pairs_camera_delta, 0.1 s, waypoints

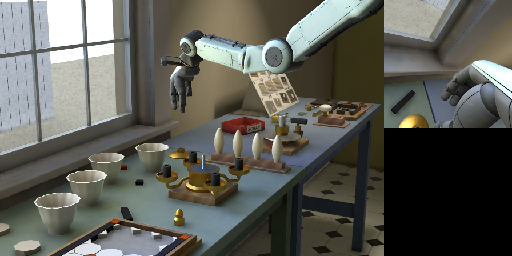R -42 -77 2032, 1 97 23, -25 -22 94, 40, tips 19 26 149, 31 85 150, 8 85 150, -14 48 79. Base. Camera 1377, 0 -97 -23

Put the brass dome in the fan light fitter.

position x=+0 y=+35 z=+8 rotation rx=-0.1 ry=+0.1 rz=+0.2 grip=-1 thumb thumb_x=+1 thumb_y=+0 thumb_z=+0 index index_x=+0 index_y=+0 index_z=+0 middle middle_x=+0 middle_y=+0 middle_z=+1 ring ring_x=+0 ring_y=+0 ring_z=+1 | base forward=+0 left=+0 turn_left=+0.1
